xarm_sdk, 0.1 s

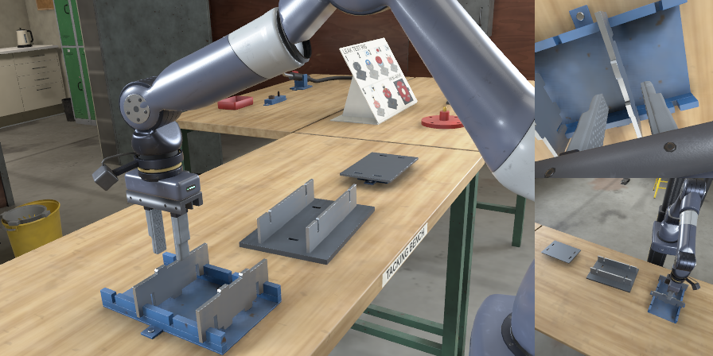R 611 -19 91, 0 0 -100, 96 -26 0, 38. Base. Camera 224 605 440, 32 -89 -32, -95 -32 -6
arm.set_servo_cartesian([610.8, -19.0, 90.8, 180.0, -0.1, 74.7])
arm.set_gripper_position(292)
base.move(0.0, 0.0, 0.0)

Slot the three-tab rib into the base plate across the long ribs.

arm.set_servo_cartesian([610.9, -19.2, 85.0, 180.0, 0.0, 74.7])
base.move(0.0, 0.1, 0.0)
